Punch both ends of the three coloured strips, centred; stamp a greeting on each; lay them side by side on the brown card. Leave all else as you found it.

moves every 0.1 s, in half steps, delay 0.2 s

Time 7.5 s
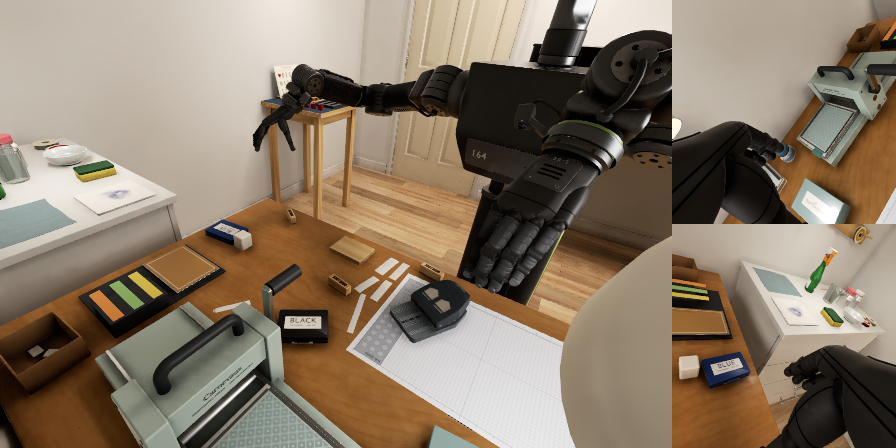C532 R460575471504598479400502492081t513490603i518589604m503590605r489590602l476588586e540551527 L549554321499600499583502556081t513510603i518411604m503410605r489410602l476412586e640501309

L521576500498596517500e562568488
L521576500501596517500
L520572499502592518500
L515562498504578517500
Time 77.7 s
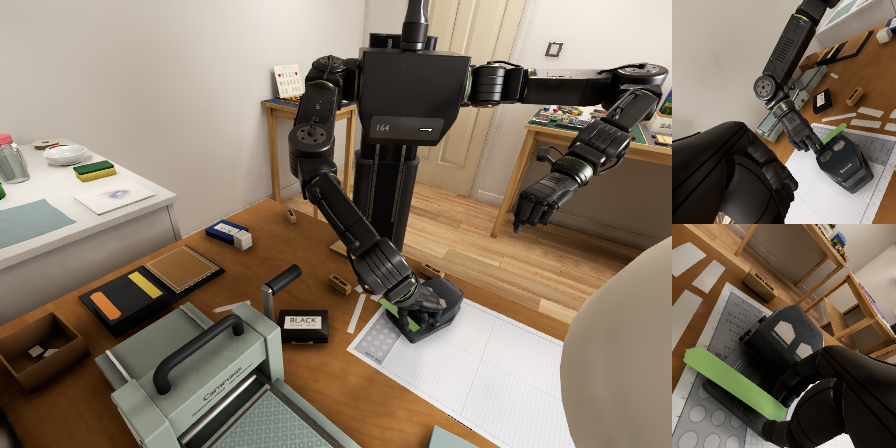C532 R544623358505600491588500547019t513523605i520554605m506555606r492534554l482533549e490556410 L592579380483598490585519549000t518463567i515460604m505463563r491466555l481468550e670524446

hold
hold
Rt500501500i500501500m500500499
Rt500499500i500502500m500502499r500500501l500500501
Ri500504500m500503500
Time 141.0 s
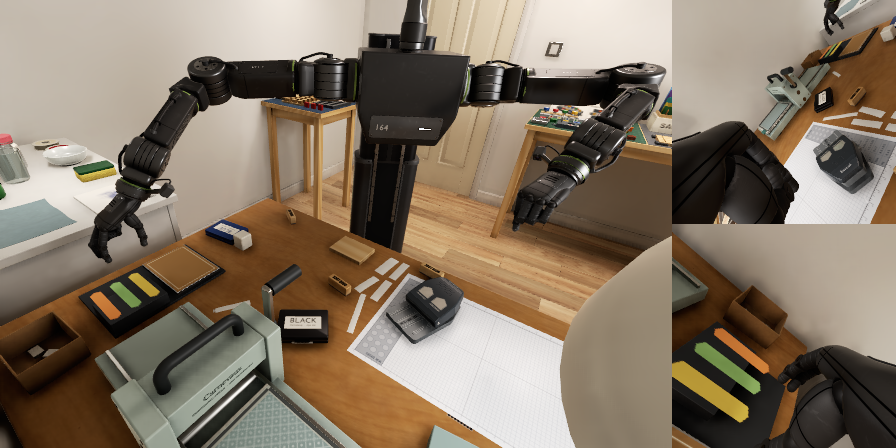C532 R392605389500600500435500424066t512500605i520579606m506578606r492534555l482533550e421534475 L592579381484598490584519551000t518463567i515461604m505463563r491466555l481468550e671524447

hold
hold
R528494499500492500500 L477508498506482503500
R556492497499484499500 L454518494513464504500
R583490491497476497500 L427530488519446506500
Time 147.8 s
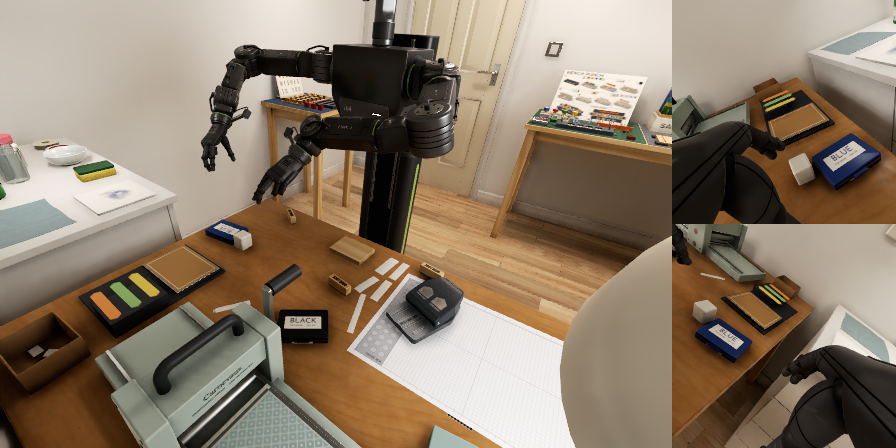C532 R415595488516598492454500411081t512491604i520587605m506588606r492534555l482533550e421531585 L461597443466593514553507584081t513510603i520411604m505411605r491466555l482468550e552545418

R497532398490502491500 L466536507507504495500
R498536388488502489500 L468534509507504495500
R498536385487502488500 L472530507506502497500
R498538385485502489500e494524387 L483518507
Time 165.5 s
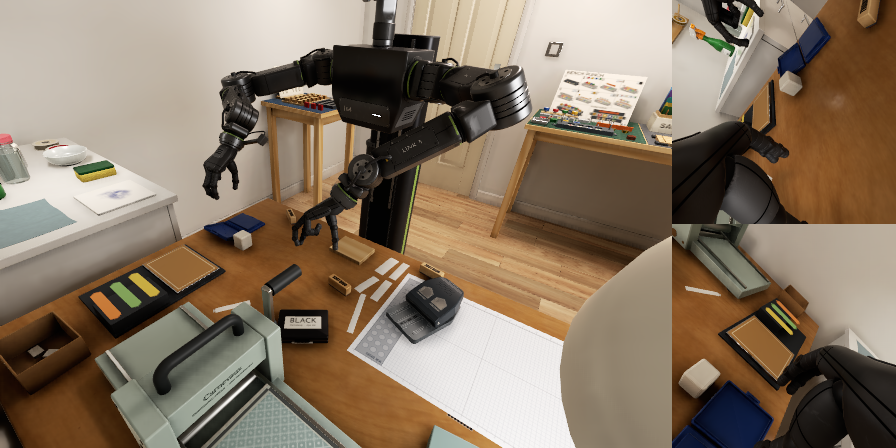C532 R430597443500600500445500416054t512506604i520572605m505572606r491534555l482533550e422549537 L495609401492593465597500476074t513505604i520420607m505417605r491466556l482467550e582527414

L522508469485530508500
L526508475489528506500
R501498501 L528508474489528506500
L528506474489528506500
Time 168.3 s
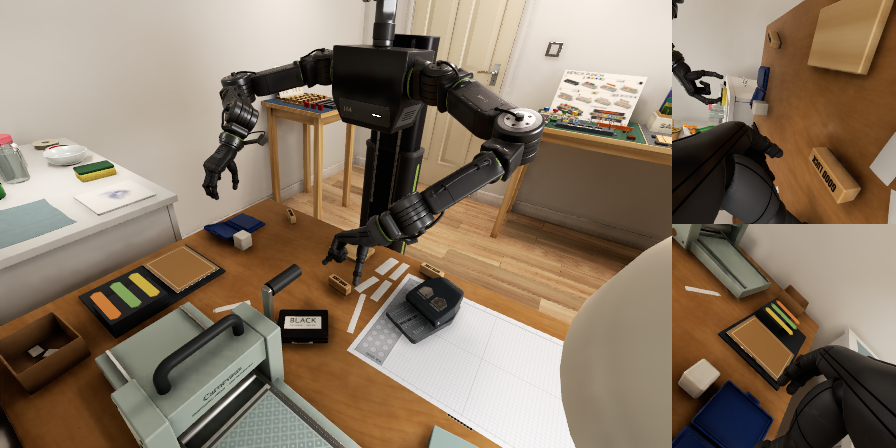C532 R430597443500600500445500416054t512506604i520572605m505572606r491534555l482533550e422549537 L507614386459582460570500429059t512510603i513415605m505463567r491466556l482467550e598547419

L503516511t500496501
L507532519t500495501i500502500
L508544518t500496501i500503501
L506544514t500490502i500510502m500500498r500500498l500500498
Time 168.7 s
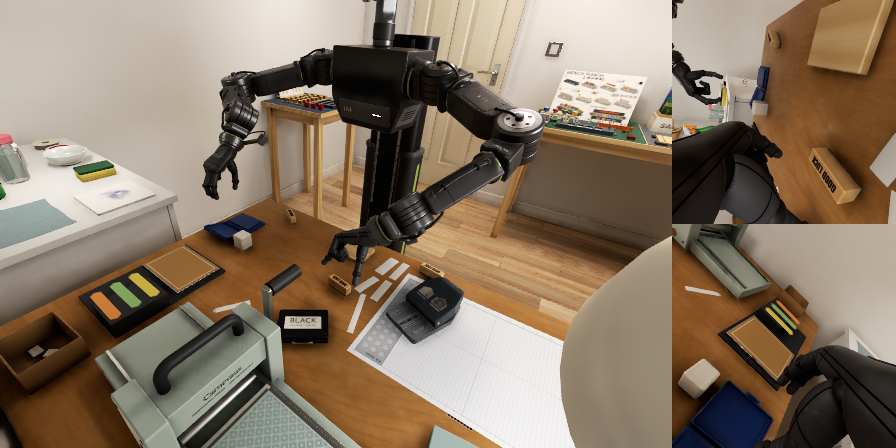C532 R430597443500600500445500416054t512506604i520572605m505572606r491534555l482533550e422549537 L507614386459582460570500429056t512509604i512416605m505464563r491466556l482467550e598547419

L503540508t501500500i501500500m500499500r501500500l501500500
L502536504t500496501i500506501m500500499r500500499l500500499
L502524504t500504499i500494499m500500501r500500501l500500501
Lt500498500i500502500
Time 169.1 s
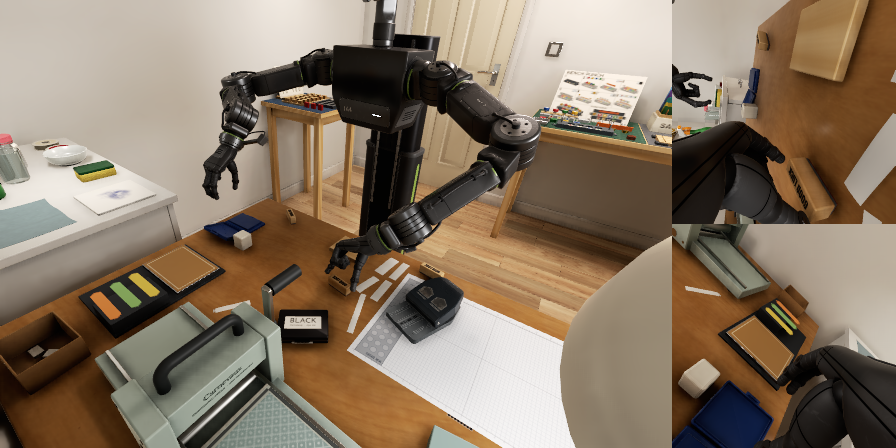C532 R430597443500600500445500416054t512506604i520572605m505572606r491534555l482533550e422549537 L508622388459582460570500429046t513501606i512422607m505464561r492466555l482467549e598551420

Lt500491501i500509501m500500498r500500498l500500498
Lt500501499i500497499m500500501r500500501l501500500
Lt500501499i500495498m500500501r500500501l500500501
Lt500497500i500496499m500500501r500500501l500500501
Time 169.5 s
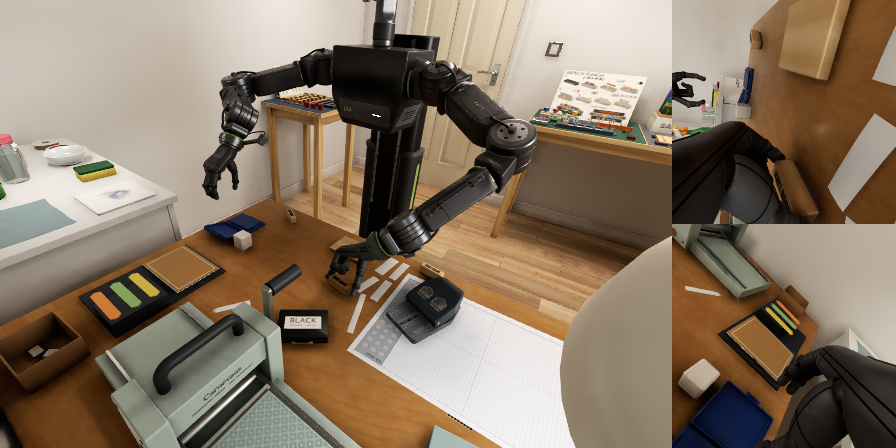C532 R430597443500600500445500416054t512506604i520572605m505572606r491534555l482533550e422549537 L508625388459582460570500429043t513499606i513426608m505464562r492466555l482467549e598553420

Lt500486501i500509501m500500497r500500498l500500498
Lt501480500i501516500
Lt500501500i500492499m500500501r500500501l500500501
Lt501492500i500498500m500500501r500499500l501500500
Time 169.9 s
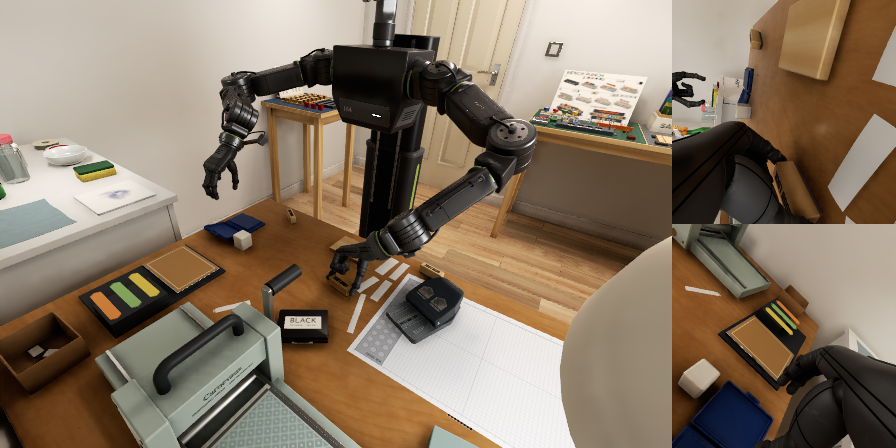C532 R430597443500600500445500416054t512506604i520572605m505572606r491534555l482533550e422549537 L508625388459582460570500429040t513497605i513427608m505464561r492466555l482467549e598553420

Lt501484499i500508500m500500498r500500498l500499498
Lt501482499i501515501l501500498
Li501516500r500500498l500500498
Lt500484498m500500497r500500498l500500498
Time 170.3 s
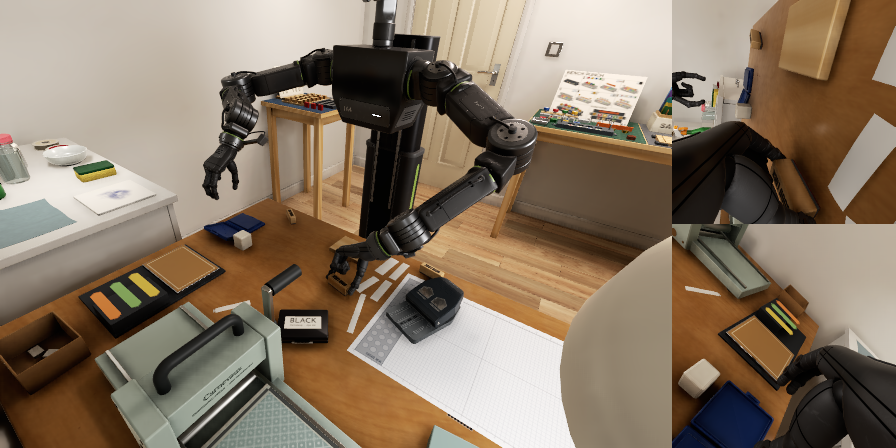C532 R430597443500600500445500416054t512506604i520572605m505572606r491534555l482533550e422549537 L508625388459582460570500429036t513493606i513425607m505464560r492466554l482467548e598553420

Li500515499r500500498
Lt500483498m500500497r500500498l501499498
Lt501482498i500516499m500500498r500500498
L499494501t501482497i501518498m500500498r500500498l500499498
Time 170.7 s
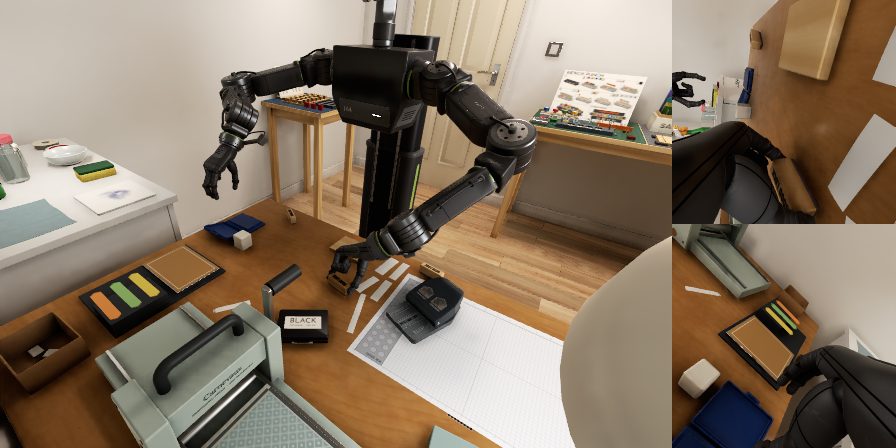C532 R430597443500600500445500416054t512506604i520572605m505572606r491534555l482533550e422549537 L508625388459582460570500429035t513492605i513427607m505464557r492466551l482467546e598553420

L500474503
L499452504
L497434516500496500500m500499499r500499499l500499499e515458495
L490428532500492500500
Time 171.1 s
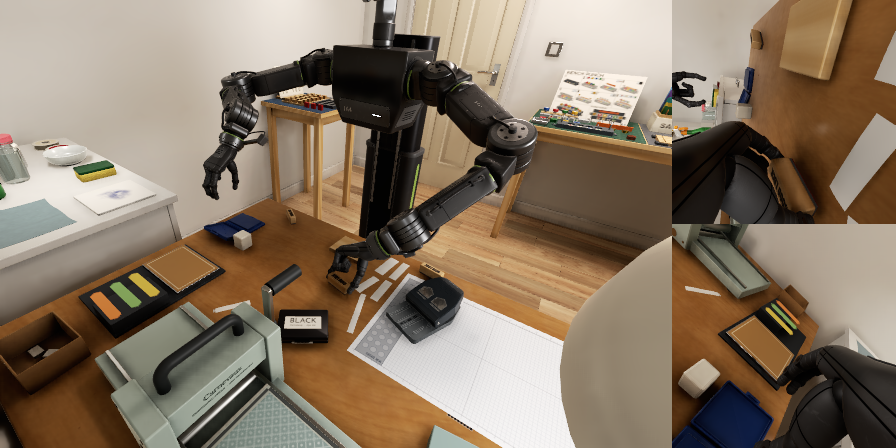C532 R430597443500600500445500416054t512506604i520572605m505572606r491534555l482533550e422549537 L508623388460582460571500429034t513492605i513427606m505464554r492466549l482465543e599551420

L480442558500484500500
L473460581500478500500
L469476591500476500500r499499499
L471482589501478501500
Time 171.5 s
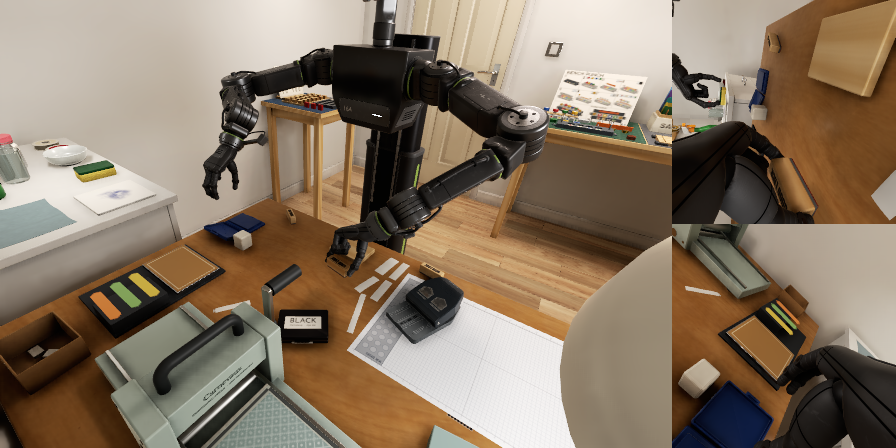C532 R430597443500600500445500416054t512506604i520572605m505572606r491534555l482533550e422549537 L507614392462582458574499432035t513492604i513427606m505463553r492465548l482465543e601544420

L472484585501482501500
L472486585501482501500
L468486595501476501500
L463484607499470501500
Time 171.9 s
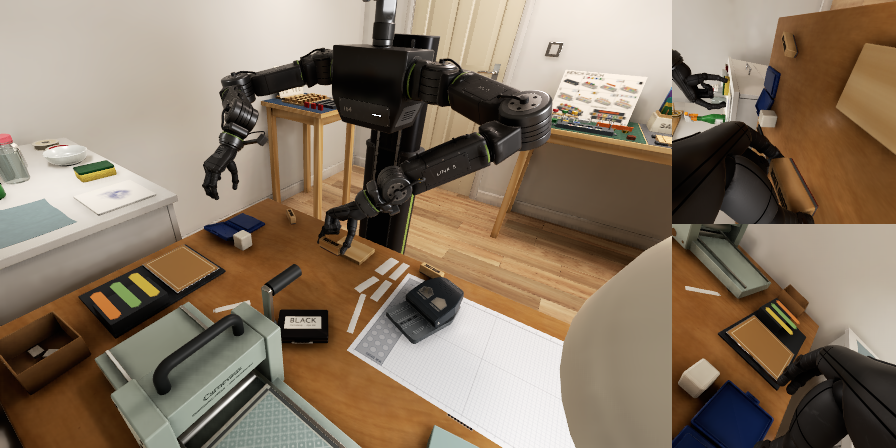C532 R430597443500600500445500416054t512506604i520572605m505572606r491534555l482533550e422549537 L502610407467582453581499442035t513492604i513427606m505463553r491465547l482464543e600538418

L457480617499466501500
L455478621499464501500e429570498
L455478621500464503500e406570499
L458480618500466503500e391568504
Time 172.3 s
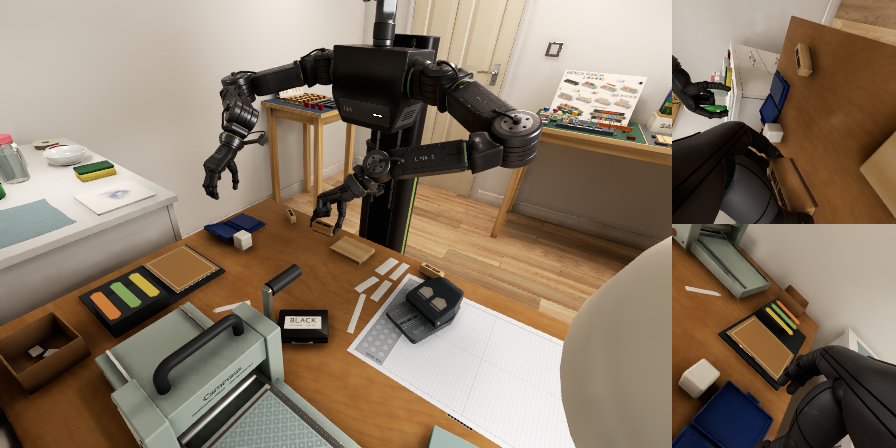C532 R430597443500600500445500416054t512506604i520572605m505572606r491534555l482533550e422549537 L497608424475582449589499455035t513492604i513427606m505463553r491465547l482464543e597549419

L464484602500472503500
L473486581499478501500
L487492550
L494496524
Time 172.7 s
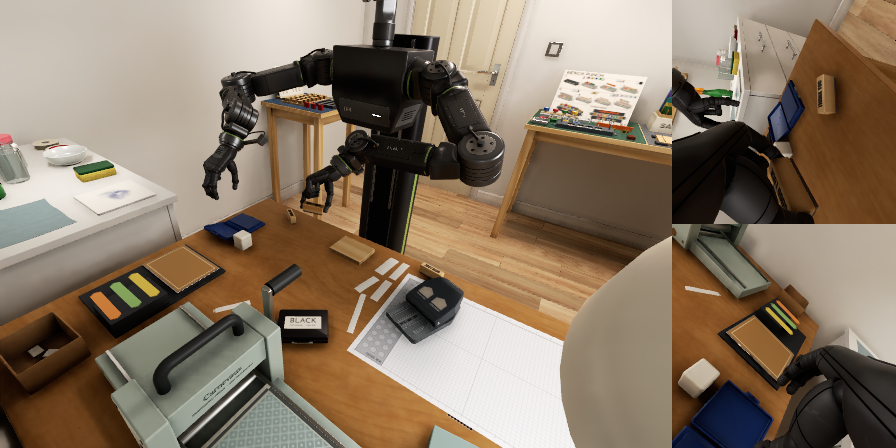C532 R430597443500600500445500416054t512506604i520572605m505572606r491534555l482533550e422549537 L489605445485582445597500475035t513492604i513427606m505463553r491465547l482464543e577563420

hold
L501500501
hold
hold
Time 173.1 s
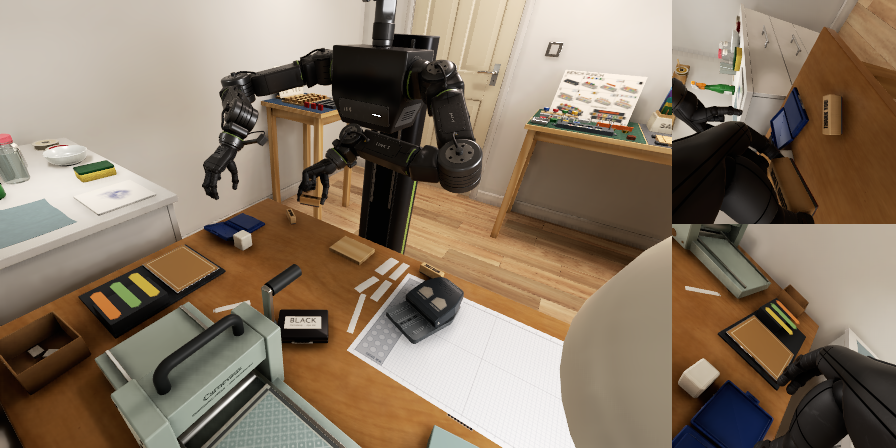C532 R430597443500600500445500416054t512506604i520572605m505572606r491534555l482533550e422549537 L487604449487582444598500479035t513492604i513427606m505463553r491465547l482464543e574565421

hold
hold
L503500500
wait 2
L501500501
hold
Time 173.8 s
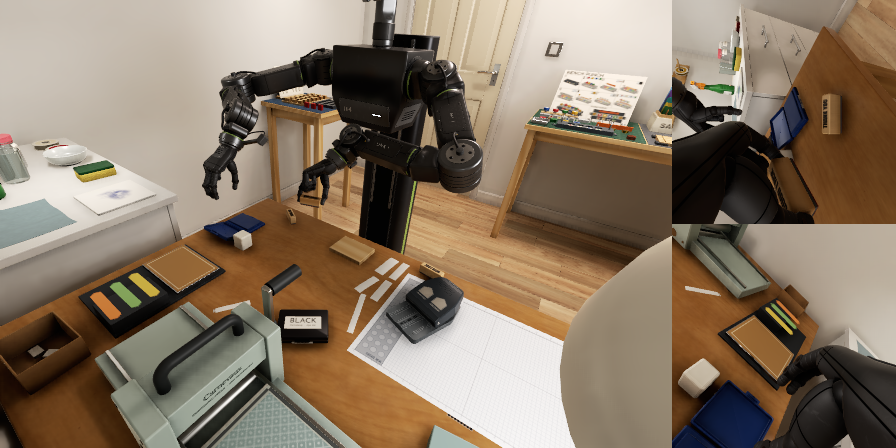C532 R430597443500600500445500416054t512506604i520572605m505572606r491534555l482533550e422549537 L488604449487582444598500478035t513492604i513427606m505463553r491465547l482464543e574565421

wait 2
B502501495
B509503484
B518506467
B527508451
B533509439
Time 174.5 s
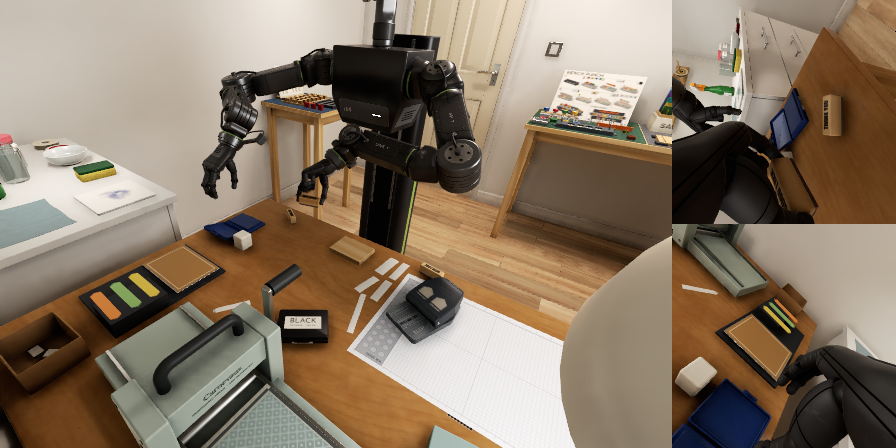C532 R427596445499600499443499418054t512506604i520572605m505572606r491534555l482533550e421549539 L485604449486582444597500476035t513492604i513427606m505463553r491465547l482464543e567565417

B537510431
B539511427
B539511427
B537510432
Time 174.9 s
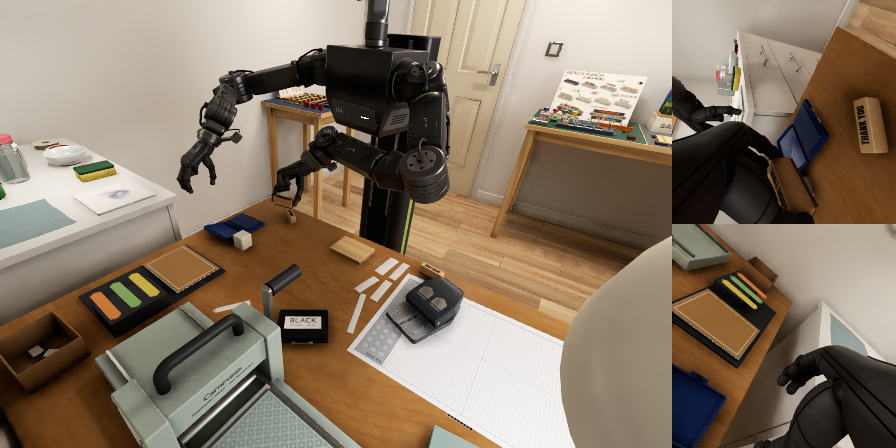C532 R409597452500600500431500428054t512506604i520572605m505572606r491534555l482533550e417549546 L466605448478582447592500461035t513492604i513427606m505463553r491465547l482464543e546565405

B531509441
B524507454
B516505470
hold
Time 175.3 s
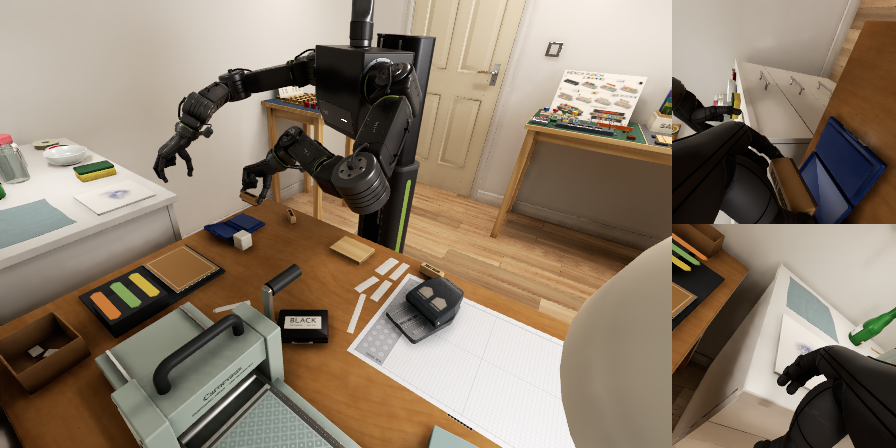C532 R387597466500600500418500442054t512506604i520572605m505572606r491534555l482533550e414549557 L443605451468582453583500444035t513492604i513427606m505463553r491465547l482464543e513565393

hold
hold
hold
hold
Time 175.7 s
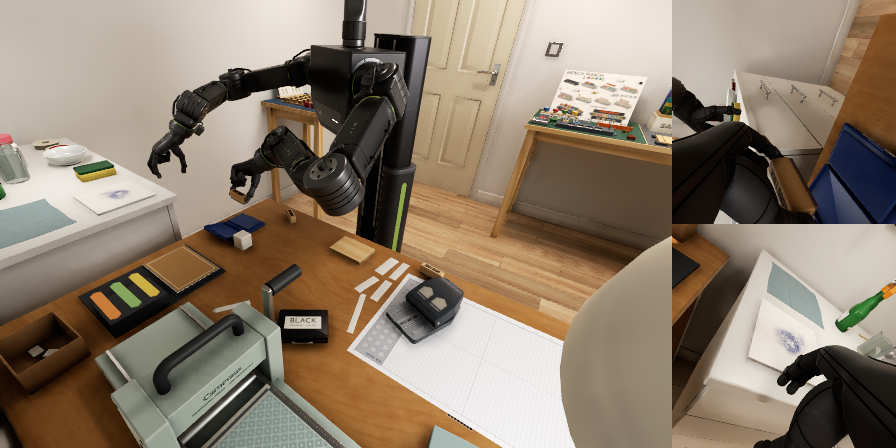C532 R383597471500600500415499447054t512506604i520572605m505572606r491534555l482533550e414549560 L437604453465582454580500440035t513492604i513427606m505463553r491465547l482464543e504565391

hold
hold
hold
L505520507
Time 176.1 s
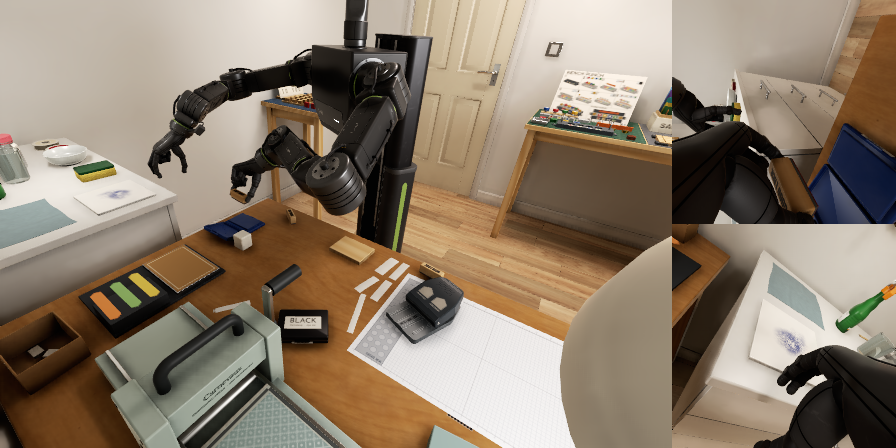C532 R382597471500600500415500447054t512506604i520572605m505572606r491534555l482533550e414549559 L437605452465582454580500440035t513492604i513427606m505463553r491465547l482464543e504565391

L505542512
L505562518500498500500
L505566518
L506562514
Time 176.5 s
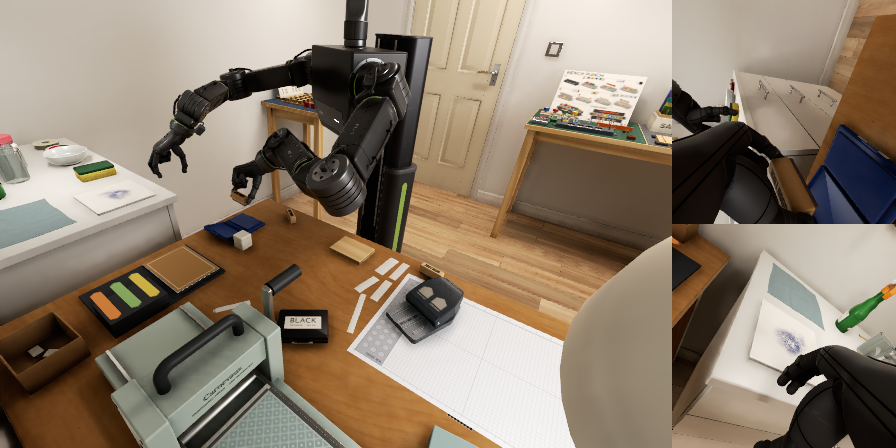C532 R383597471500600500415500447054t512506604i520572605m505572606r491534555l482533550e414549559 L438607453466582454580500440035t513492604i513427606m505463553r491465547l482464543e504567392

L505554507
L503546503
L501538501
L501524501
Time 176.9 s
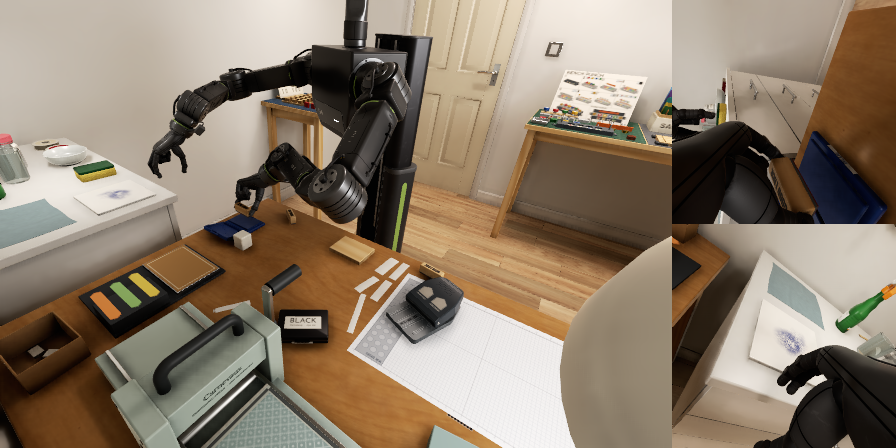C532 R383597471500600500415500447054t512506604i520572605m505572606r491534555l482533550e414549559 L438618455466582454581500441035t513492604i513427606m505463553r491465547l482464543e506573395

hold
hold
hold
L501504499e496496499
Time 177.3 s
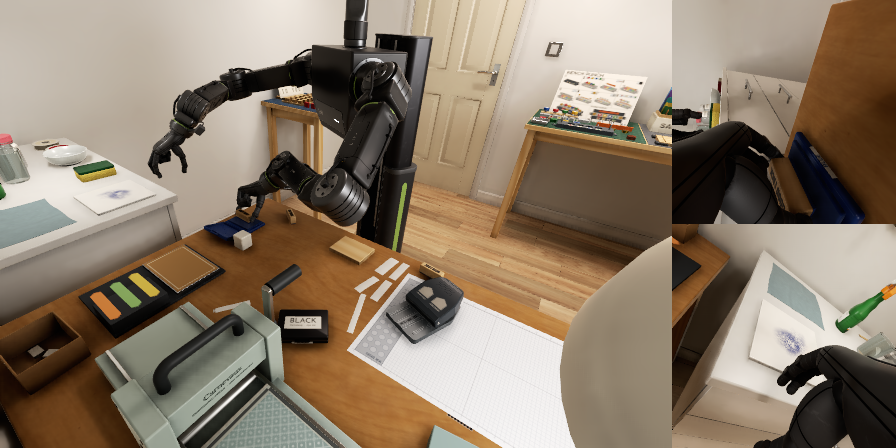C532 R383597471500600500415500447054t512506604i520572605m505572606r491534555l482533550e414549559 L438623456466582454580500441035t511492604i513427606m505463553r491465547l482464543e506575396

hold
L501490499
L501472499
L498446493
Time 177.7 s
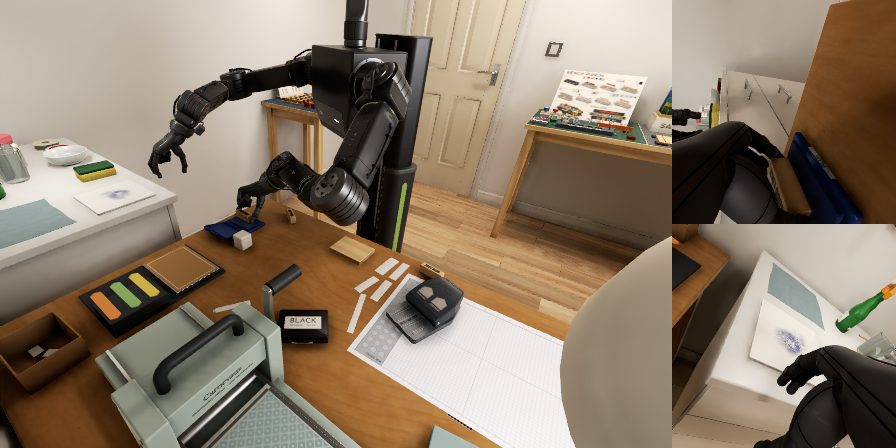C532 R383597471500600500415500447054t512506604i520572605m505572606r491534555l482533550e414549559 L438623456466582454580500441035t510492604i512427606m505463553r491465547l482464543e506574396

L493428483
L482428454
L468438422
L455452398e529430453
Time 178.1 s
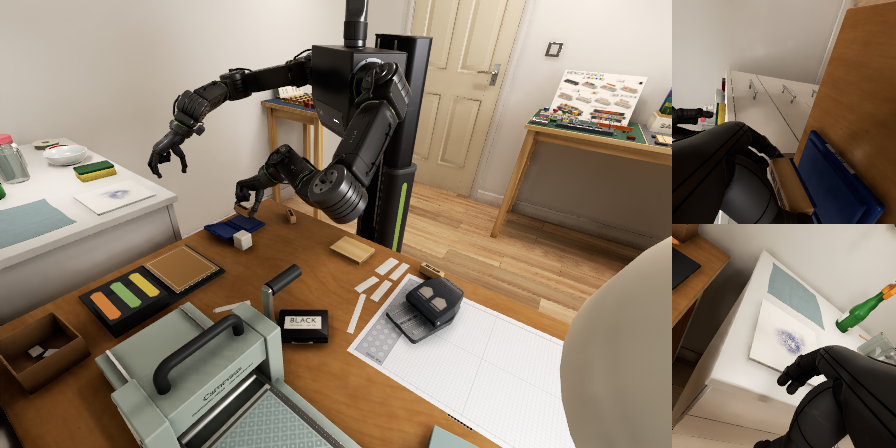C532 R383597471500600500415500447054t512506604i520572605m505572606r491534555l482533550e414549559 L438616455466582454580500441035t512492604i513427606m505463553r491465547l482464543e505571394

L450464385e533432457
L447476380e532440464
L447486380e530450473
L445492378
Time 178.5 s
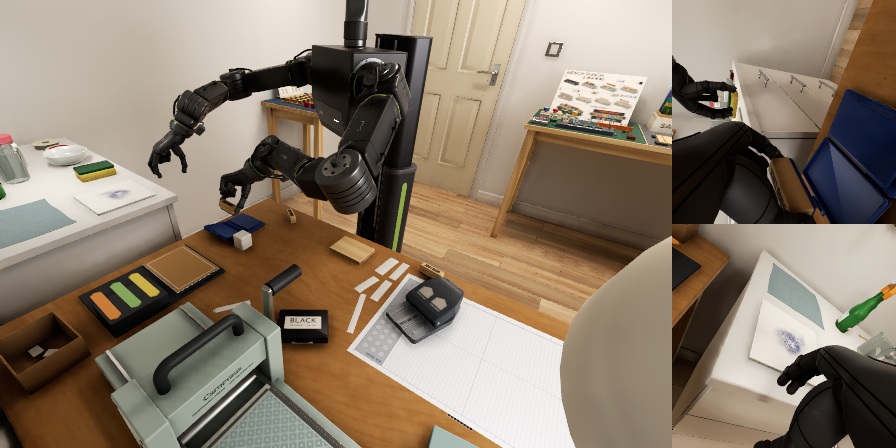C532 R383597471500600500415500447054t512506604i520572605m505572606r491534555l482533550e414549559 L431608440466582454580500440035t512492604i513427606m505463553r491465547l482464543e510561387

L448496378
L447498377
L448498378
L445496378
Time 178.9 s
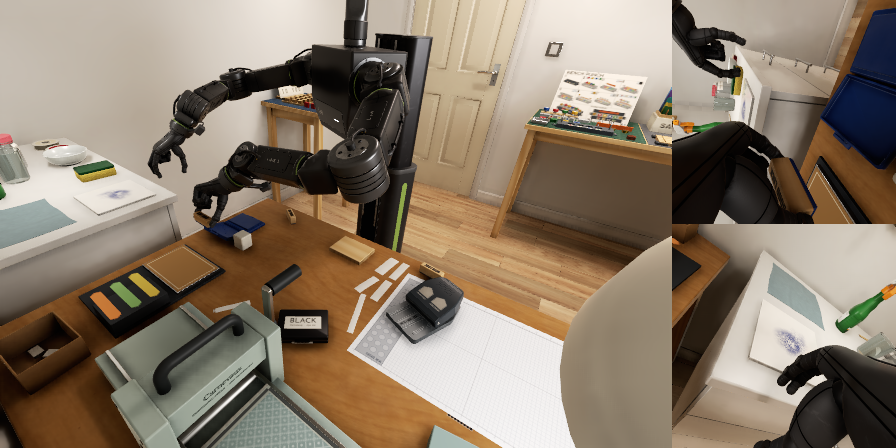C532 R383597471500600500415500447054t512506604i520572605m505572606r491534555l482533550e414549559 L422606419466582454580500440035t512492604i513427606m505463553r491465547l482464543e514553383

L447498380
L447498380
L449498384
L455496398
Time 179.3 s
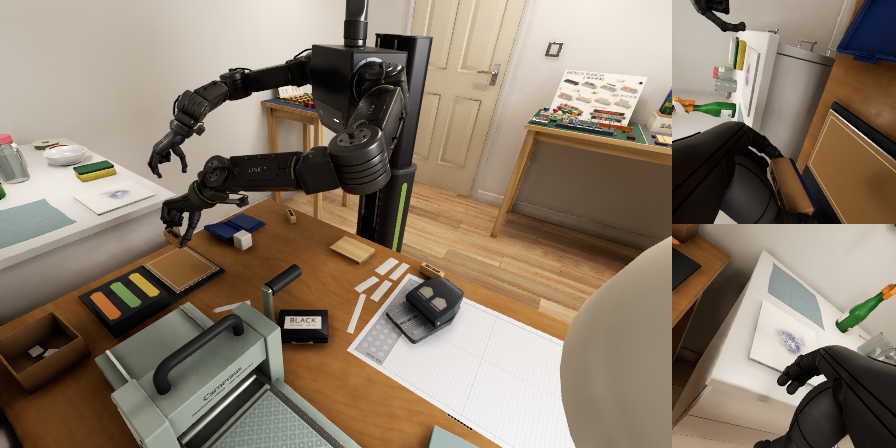C532 R383597471500600500415500447054t512506604i520572605m505572606r491534555l482533550e414549559 L412606398466582454580500440035t512492604i513427606m505463553r491465547l482464543e513548382

L464496417
L479496449
L490496475
hold
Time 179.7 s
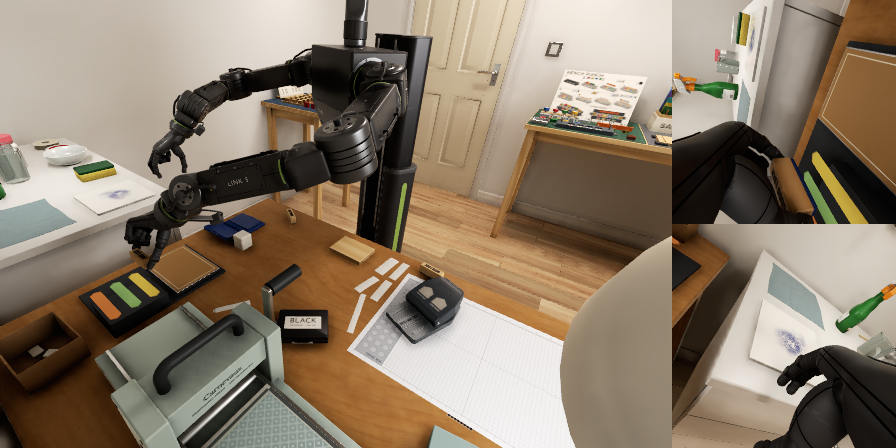C532 R383597471500600500415500447054t512506604i520572605m505572606r491534555l482533550e414549559 L404606380466582454580500440035t512492604i513427606m505463553r491465547l482464543e507544383

hold
L502498504
hold
hold
hold
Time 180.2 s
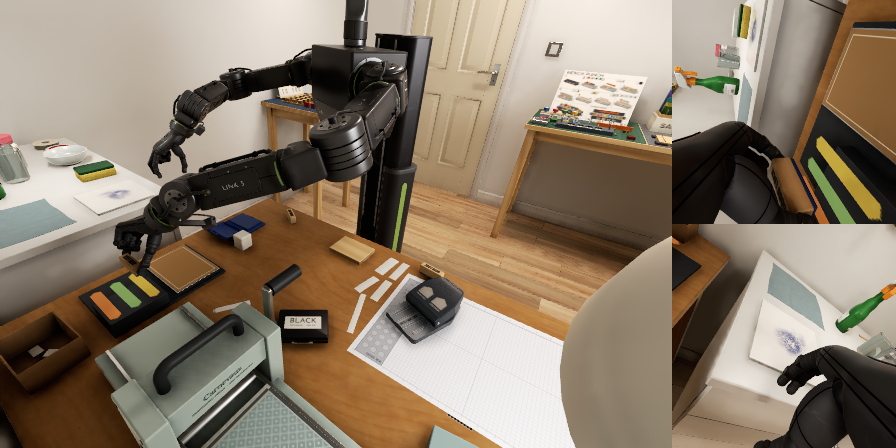C532 R383597471500600500415500447054t512506604i520572605m505572606r491534555l482533550e414549560 L403606376466582454580500441035t512492604i513427606m505463553r491465547l482464543e506544383

L503498506
hold
L503498506
hold
hold
